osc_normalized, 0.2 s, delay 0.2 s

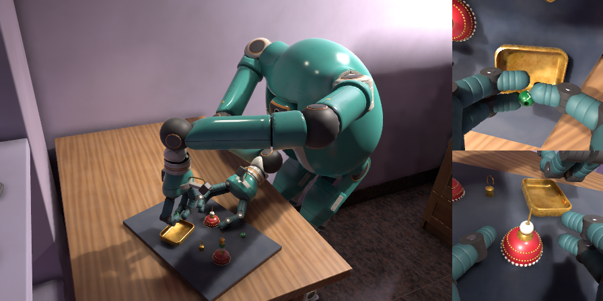R 536 247 36, 91 24 -33, 32 -92 22, 60, tips 0 -39 146, 12 39 147, -12 37 146. L 631 251 60, 0 0 -100, 84 54 0, 3, tips 0 11 128, 12 -6 129, -12 -12 131. Base. Camera 902 924 663, -44 -75 -49, -87 49 4

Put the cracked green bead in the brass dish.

[0.000, 0.000, 0.000, 0.000, 0.000, 0.000, 0.16, 0.000, 0.053, 0.001, 0.000, 0.057, 0.000, 0.000, -0.034, 0.006, 0.000, 0.000, 0.000, 0.000, 0.000, 0.000, 1.00, 0.000, 0.000, 0.000, 0.000, 0.000, 0.000, 0.000, 0.000, 0.000, 0.000, 0.000, 0.000]
